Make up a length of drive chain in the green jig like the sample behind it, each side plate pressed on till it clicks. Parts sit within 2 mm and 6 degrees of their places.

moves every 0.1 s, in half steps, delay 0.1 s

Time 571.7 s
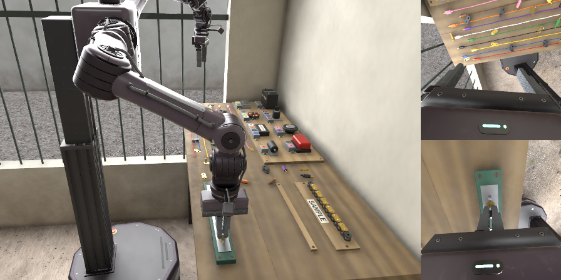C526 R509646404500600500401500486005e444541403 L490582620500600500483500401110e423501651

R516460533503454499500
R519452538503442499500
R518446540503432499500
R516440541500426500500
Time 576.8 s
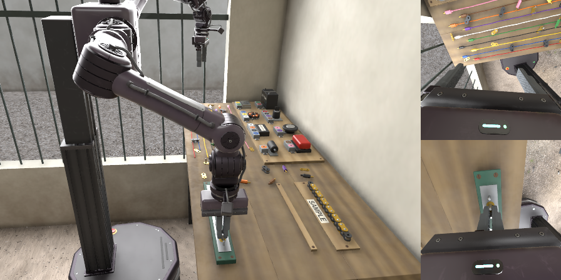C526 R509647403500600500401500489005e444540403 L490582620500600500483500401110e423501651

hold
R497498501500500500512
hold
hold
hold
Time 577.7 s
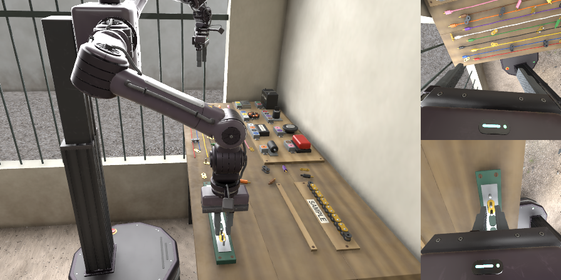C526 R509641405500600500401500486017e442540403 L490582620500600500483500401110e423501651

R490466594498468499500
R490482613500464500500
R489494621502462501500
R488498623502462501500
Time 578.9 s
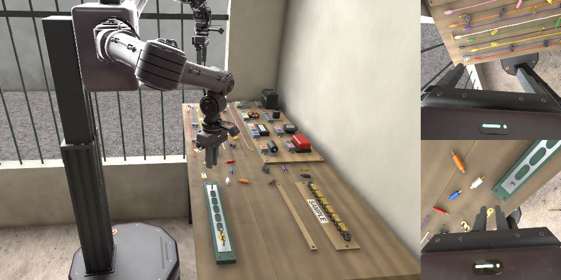C526 R502637478500600499443499418017e472540415 L490583621500600500483500401110e423501651

R490504598502468501500
R491506583503474499500
R492510567501478498500e549506561
R494518551500482500500e539506553
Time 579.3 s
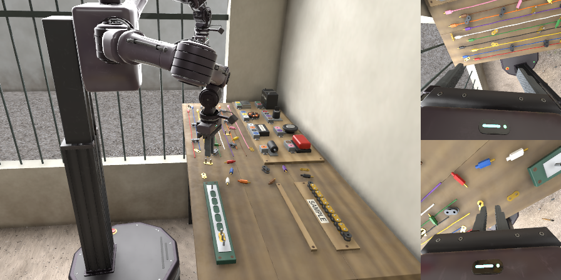C526 R500638499501600500463500407017e488541430 L490583621500600500483500401110e423501651

R495520532502486501500
R497518516502492501500
R499512504500496500500
R498506499
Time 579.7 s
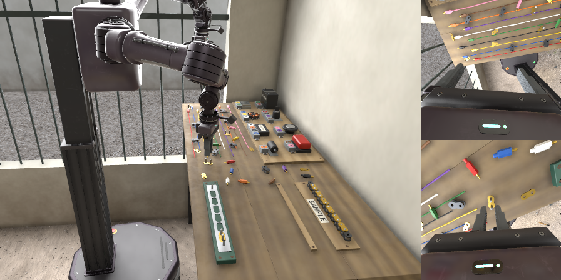C526 R499642506500600500471500404017e494543438 L490583621500600500483500401110e423501651

hold
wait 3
R499500497
R499500496
hold
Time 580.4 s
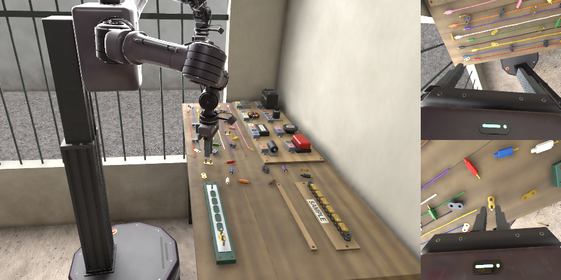C526 R499643505500600500471500404017e494544438 L490583621500600500483500401110e423501651

R499498497
hold
hold
R498516499
R499534497
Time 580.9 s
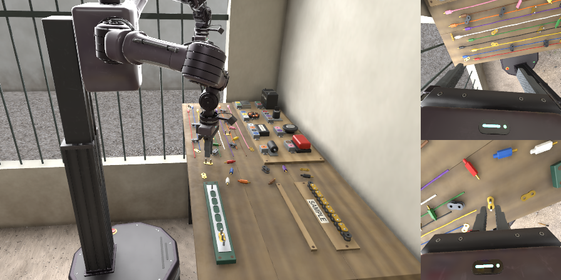C526 R499643505500600500471500404017e494544438 L490583621500600500483500401110e423501651

R499536497
R498526499
R498514499
hold
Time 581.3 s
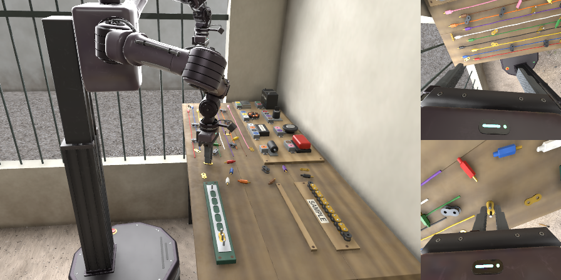C526 R500650505500600500471500404017e494547440 L490583621500600500483500401110e423501651

hold
R498498499501500498483
hold
hold
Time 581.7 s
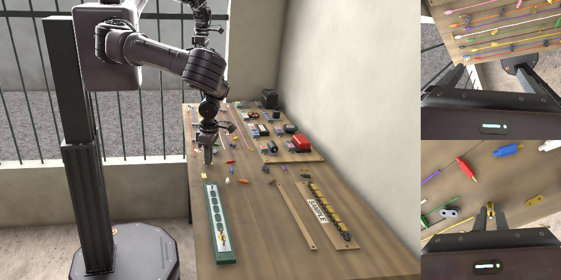C526 R499650505501600500471500404017e494547439 L490583621500600500483500401110e423501651

hold
hold
hold
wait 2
R498476499
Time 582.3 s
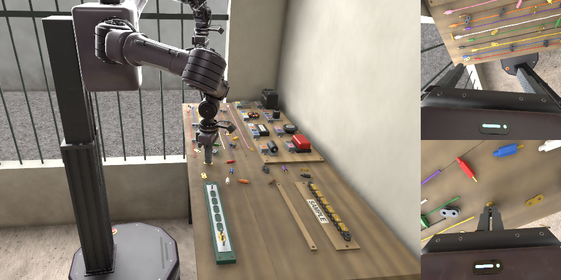C526 R500650505501600500471500404005e494547439 L490583621500600500483500401110e423501651

R497454495500502500500
R500440475501514503500
R503436446499528502500
R505452415500536500500e444470428
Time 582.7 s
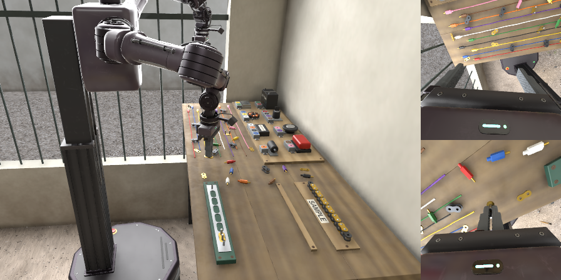C526 R500638499500600500461500408005e489542432 L490583621500600500483500401110e423501651

R505476392500538500500
R505492384500538500500
R508498382500540500500
R509500385500540500500
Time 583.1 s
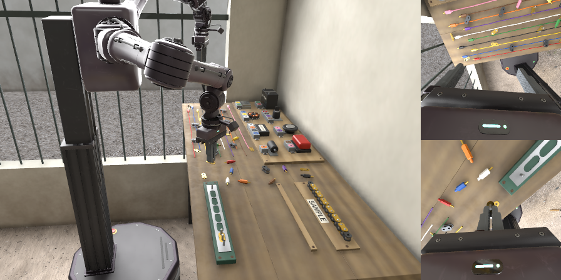C526 R502635478500600500439500421005e476539417 L490582620500600500483500401110e423501651

R507500386500538500500
R507498386498538499500
R507498386498540499500
R506498388500540500500
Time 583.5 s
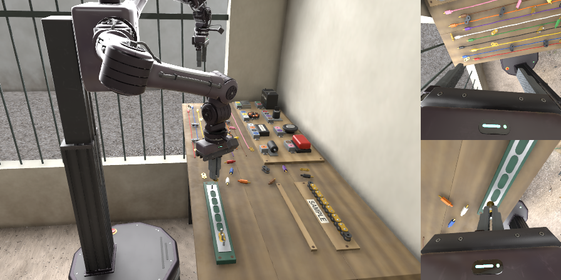C526 R504635449500600500416500446005e451540405 L490582620500600500483500401110e423501651

R508500389500538500500
R507500397498536499500
R505500409498532499500
R503504423500528500500
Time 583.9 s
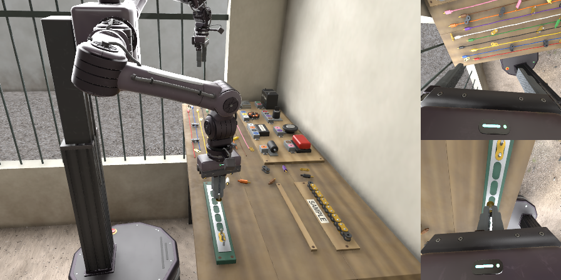C526 R506635426500600500404500472005e442539403 L490582620500600500483500401110e423501651

R503510435500524500500
R502514450498518499500
R501516465498514499500
R500516481500510500500
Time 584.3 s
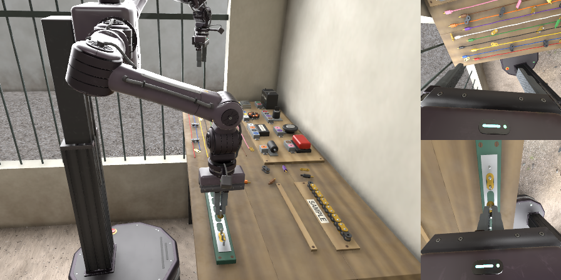C526 R507638415500600500401500485005e441539403 L490582620500600500483500401110e423501651

R498512493500506500500
R497506501
hold
hold
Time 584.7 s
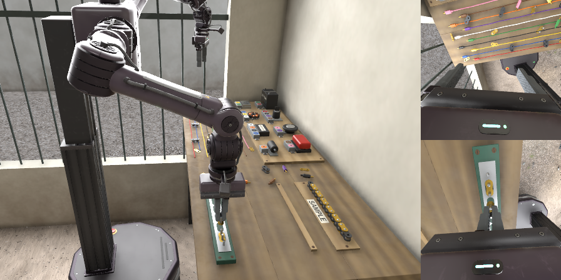C526 R508641413500600500401500489005e442539403 L490582620500600500483500401110e423501651

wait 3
R499496504
hold
hold
R497498503
hold
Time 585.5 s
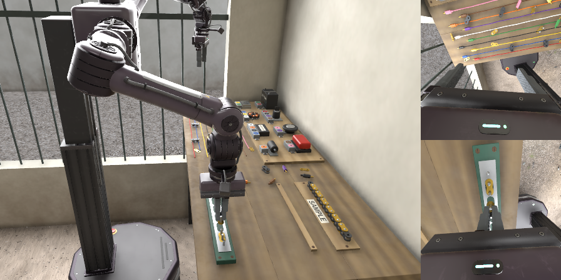C526 R508641414500600500401500489005e442539403 L490582620500600500483500401110e423501651

R497498501
R497504501504500501500
R497512503510500501500
R499518504513500500500
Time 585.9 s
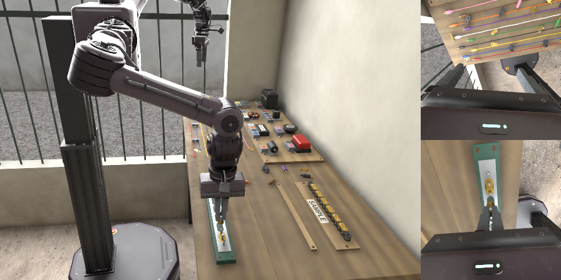C526 R508642414499600503401500489005e442539403 L490582620500600500483500401110e423501651

R499518504515500501500
R497514501513500500500
R497510497508500501500
R499504496504500499500
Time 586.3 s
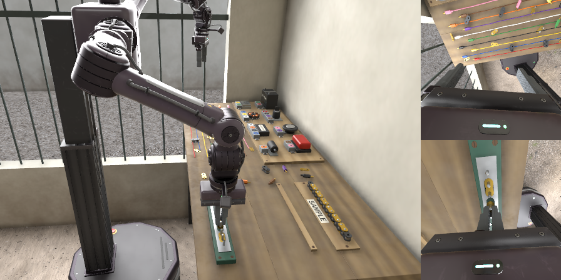C526 R508645414499599512401500489005e444540403 L490582620500600500483500401110e423501651

R499500496
R497500495496500501500
R497500497487500500500
R497500501482500498500
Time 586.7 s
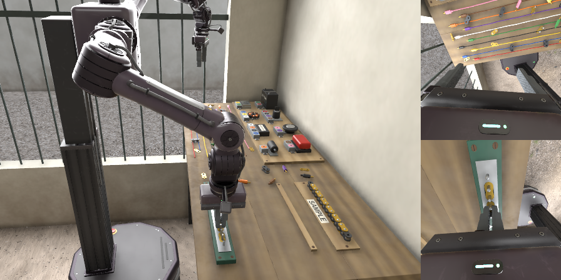C526 R508646413499599513401500489005e444540403 L490582620500600500483500401110e423501651

R499502502482500498500
R499500504488500498500
hold
hold
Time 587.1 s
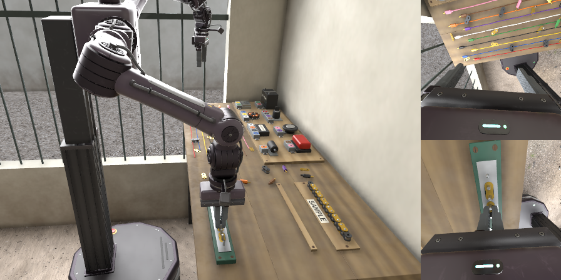C526 R508647413500600500401500489005e445540403 L490582620500600500483500401110e423501651

R497498501500500500500
hold
hold
R497498501500500500512
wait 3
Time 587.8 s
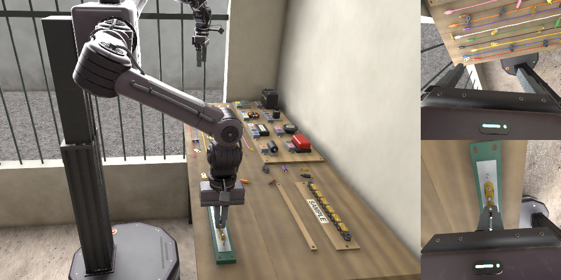C526 R508647413500600500401500489005e444540403 L490582620500600500483500401110e423501651

hold
hold
R499486504
R498462506500498500500
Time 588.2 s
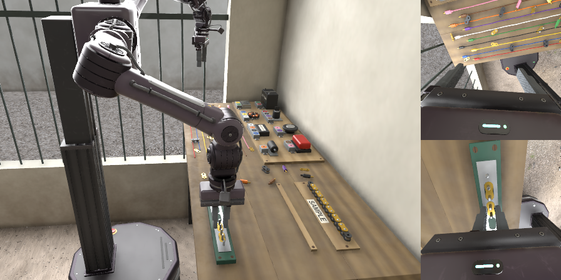C526 R508647413500600500401500489017e444540403 L490582620500600500483500401110e423501651

R497450528500494500500
R495456572500488500500
R494472606500486500500
R495486621500484500500
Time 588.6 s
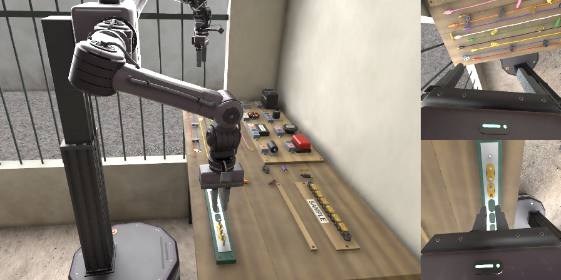C526 R507638424500600500402500483017e442539403 L489582620500600500483500401110e423501651

R497494623500482500500
R494498625500482500500
R494500625500482500500
R494500625500482500500e588508534
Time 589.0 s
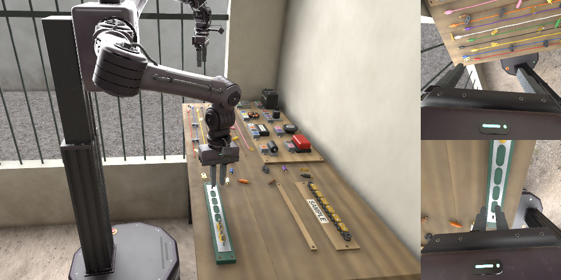C526 R506637454500600500405500468017e457541407 L490582620500600500483500401110e423501651

R493498626500484500500e595506545
R494496625500484500500e597506556
R492500624502482501500e595510568
R494500625502482501500e594508578
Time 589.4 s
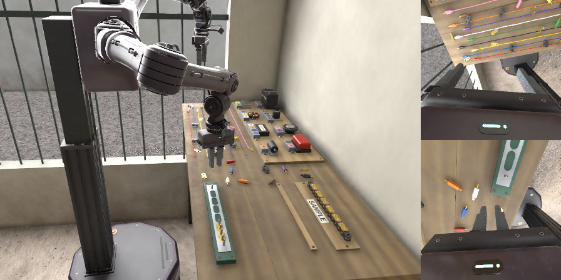C526 R505637479500600499410500457017e472542415 L490582621500600500483500401110e423501651

R494498625500482500500e591508592
R496496625500482500500e587496605
R494498625502482501500e577486617
R494498625503484499500e564480623
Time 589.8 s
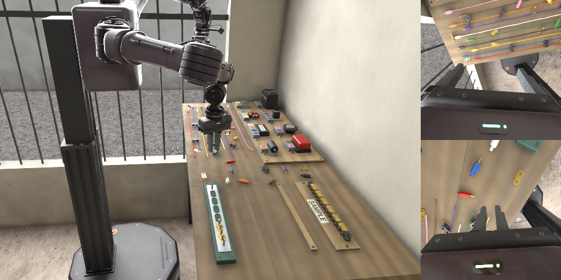C526 R504637506500600499416499445017e492543435 L490583621500600500483500401110e423501651

R495498623501484498500e550488620
R493500620500482500500e536504624
R493498620502482501500e523510620
R494498612502484501500e512506614
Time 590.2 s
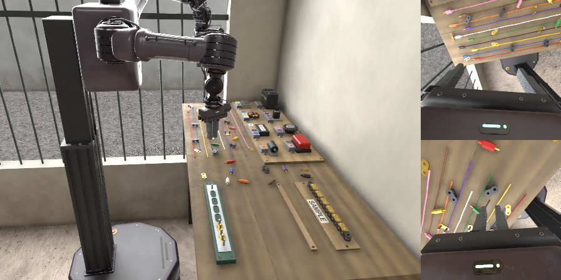C526 R503637534500600499424500435017e503541463 L490583621500600500483500401110e423501651

R495504597502486501500e504488602
R495506583501488498500e497490592
R497510566501490498500e492502573
R496518549503492499500e492514554
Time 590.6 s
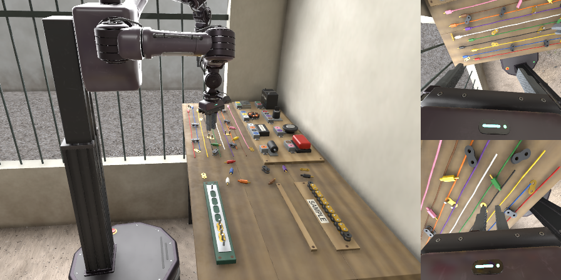C526 R502638555500600499431499427017e504540486 L489583621500600500483500401110e423501651

R499520529503494499500e493512534
R498518512500496500500
R499512502500498500500
hold
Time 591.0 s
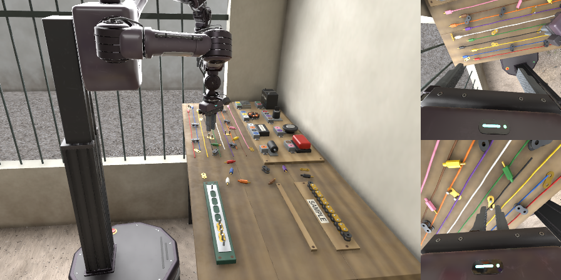C526 R502642561500600499434500425017e503542495 L490583621500600500483500401110e423500651

hold
hold
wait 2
R497500495
R498500493
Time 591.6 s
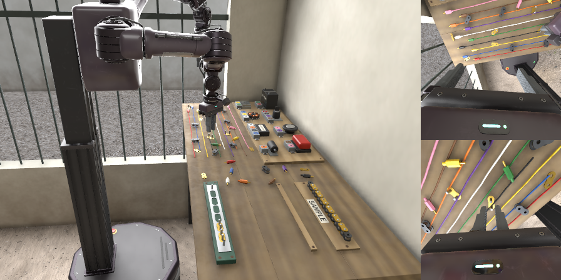C526 R502643561500600500434500425017e503542494 L490583621500600500483500401110e423500651

hold
hold
hold
R498516499
R500532500
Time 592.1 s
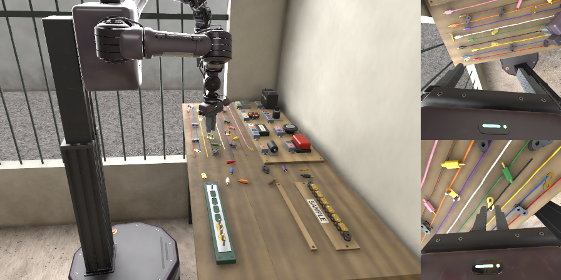C526 R502643561500600500434500425017e503542494 L490583621500600500483500401110e423500651

R499534497
R499528496
R499514497
hold
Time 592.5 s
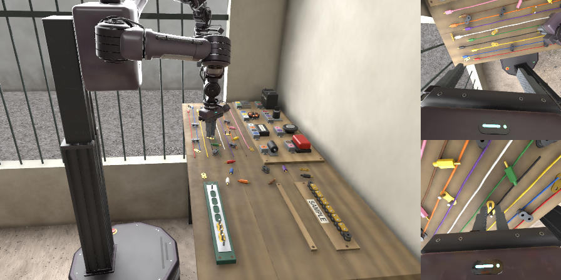C526 R502650561500600500434500425017e502547495 L490583621500600500483500401110e423500651

hold
R499500497500500500483
R499500497
hold
hold
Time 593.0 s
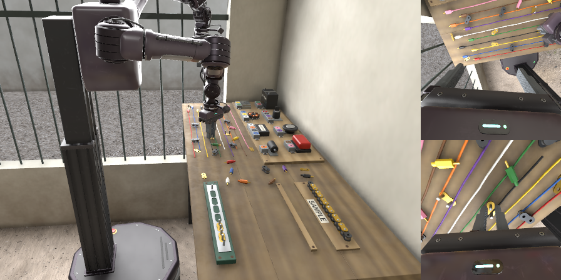C526 R502650561500600500434500425017e502547496 L490583621500600500483500401110e423500651

hold
hold
hold
hold
R499474497
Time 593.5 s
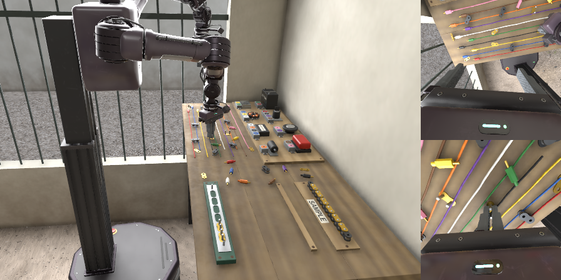C526 R502650561500600500434500425005e502547496 L490583621500600500483500401110e423500651

R498450493
R498436468500506500500
R498434436500514500500
R501454408502516501500e512470407
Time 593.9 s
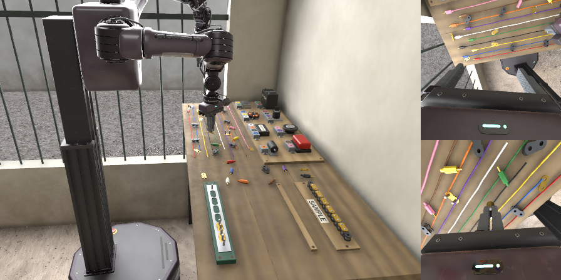C526 R502640556500600500432500427005e503542491 L490583621500600500483500401110e423500651

R502478387500518500500e504480394
R501492378499518502500e493488388
R501498378499518502500
R500500380500518500500
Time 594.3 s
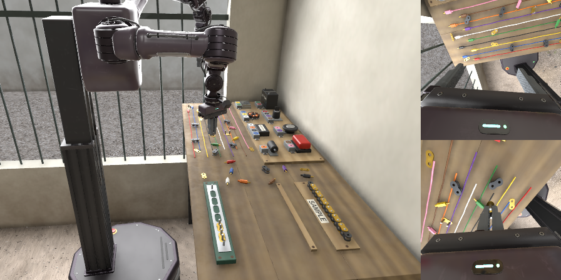C526 R503635532500600500423500437005e504537467 L490582621500600500483500401110e423501651

R500498380498518499500
R501498378498518499500
R501500378500518500500e441492398
R501500378500516500500e433492404
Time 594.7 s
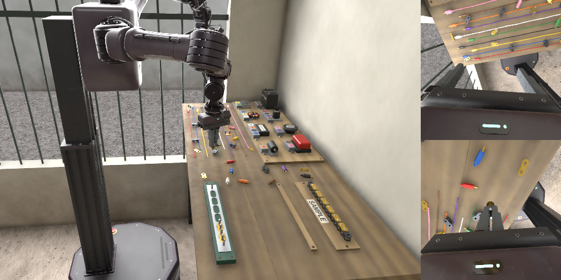C526 R504635505500600500414500448005e496536441 L490583621500600500483500401110e422501651

R501498378500516500500
R501500378500518500500
R500502380498518499500
R502498380498518499500
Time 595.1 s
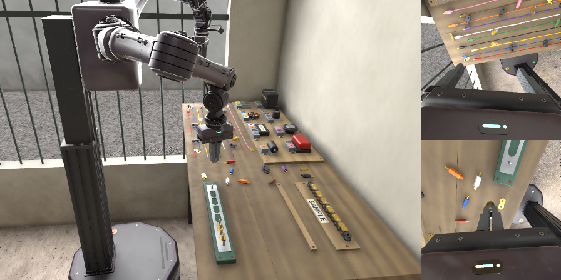C526 R505635478500600501408500460005e478536419 L490583621500600500483500401110e423500651

R502498380500518500500
R502498380500518500500
R502500382498518499500
R500500388498518499500
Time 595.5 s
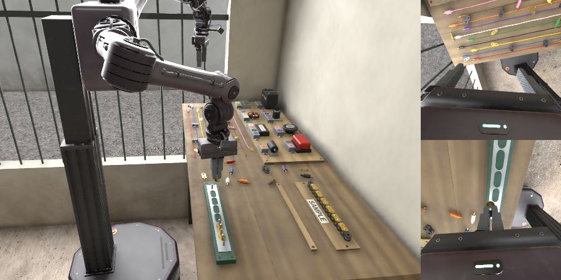C526 R506635449500600501403500475005e452539405 L490582620500600500483500401110e423500651

R500500399500516500500
R501504416500512500500e464510494
R501508429498510499500e477510499
R500512445498510499500e490508499
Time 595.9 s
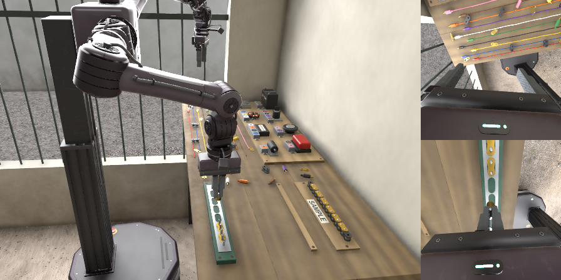C526 R506637429500600500401500485005e443541403 L490583620500600500483500401110e423501651

R498516461498508499500
R499518478
R498514493500502500500
R498506499
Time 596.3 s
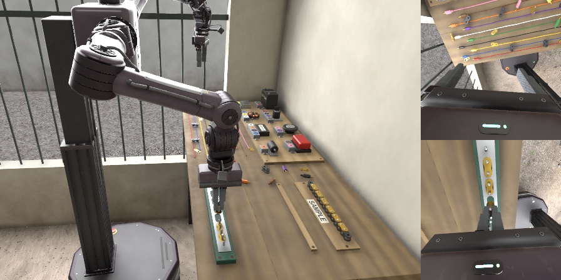C526 R507640423500600500401500489005e442541403 L490582620500600500483500401110e423501651

hold
hold
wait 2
R499498504
R498498506
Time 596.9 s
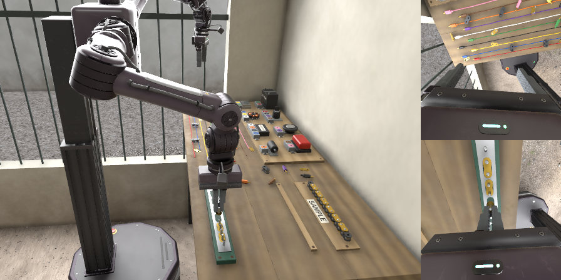C526 R507641423500600500401500489005e442541403 L490582620500600500483500401110e423501651

R496498505
hold
hold
hold
R497508501506500500500
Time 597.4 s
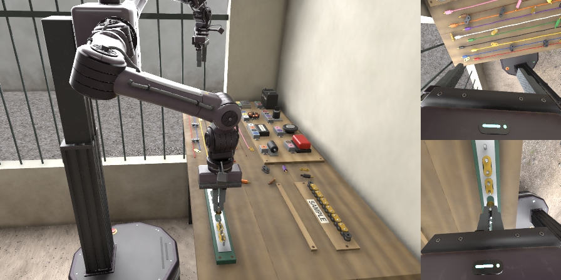C526 R506641423500600500401500489005e442541403 L490582620500600500483500401110e423501651

R497516501512502502500
R499520502516502501500
R499518502516500501500
R498512499511500499500
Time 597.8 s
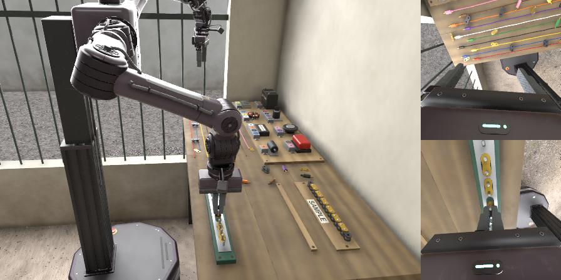C526 R507644424499600508401500490005e443541403 L490582620500600500483500401110e423501651

R499506497504500499500
R497502495
R498500493
R499500496492500499500
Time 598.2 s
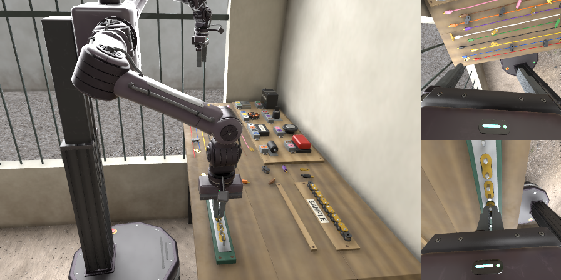C526 R507646422499599513401500489005e444541403 L490582620500600500483500401110e423501651

R498500499484500499500
R498500499482500498500
R497500501484500497500
R497500501
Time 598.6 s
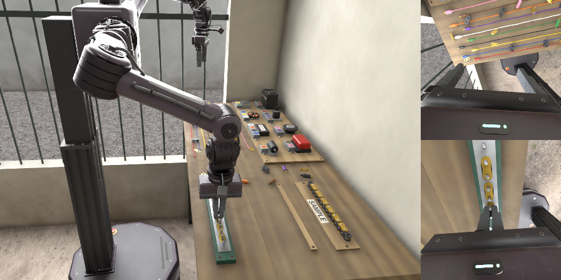C526 R507647422499600504401500489005e444541403 L490582621500600500483500401110e423501651

R497500501498500499500
hold
hold
R497498501500500500512
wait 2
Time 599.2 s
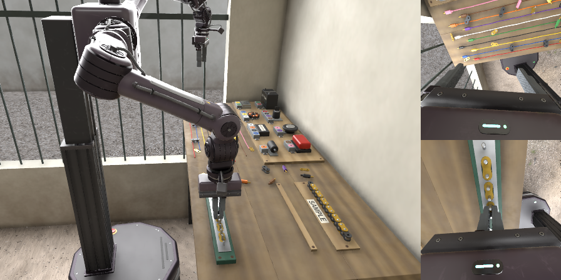C526 R507647422500600500401500489005e445541403 L490582620500600500483500401110e423501651

hold
hold
hold
R499494502
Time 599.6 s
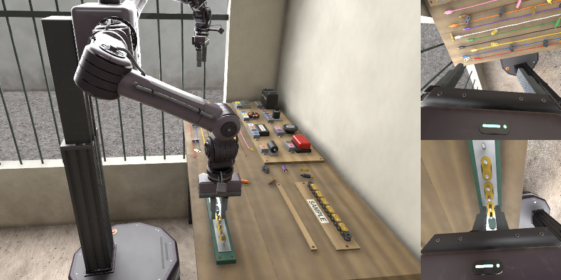C526 R507647422500600500401500489017e445541403 L490582620500600500483500401110e423501651

R499476502
R499456508500496500500
R502452543500486500500
R505462580500476500500
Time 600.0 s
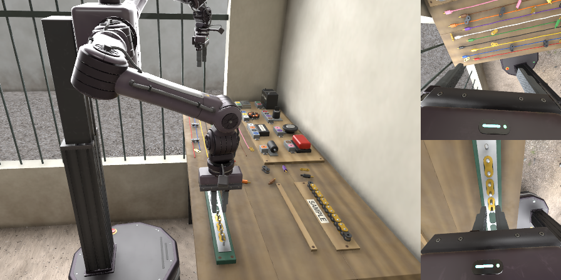C526 R507641424500600500401500487017e443541403 L490582620500600500483500401110e423501651

R509476604498472499500
R512490616498470499500
R511496618499470502500
R510498620502470501500e594490536
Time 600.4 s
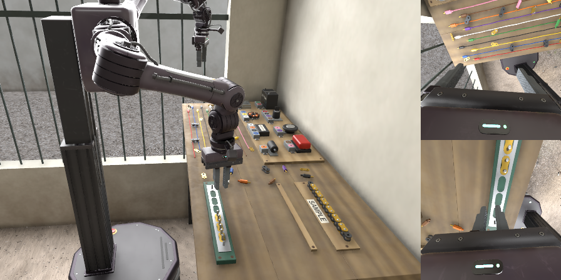C526 R509637447500600499406500465017e453540405 L490582621500600500483500401110e423501651

R511498618502468501500e594488546
R509498617500468500500e593492555
R509498617500470500500e595494568
R511498618500470500500e591494575
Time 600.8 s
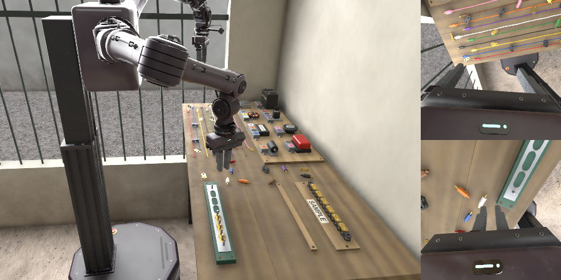C526 R512637473500600500417500444017e473538415 L490583620500600500483500401110e423501651

R511498618503470499500e583498585
R511498618503470499500
R512498616500470500500
R510498615500468500500
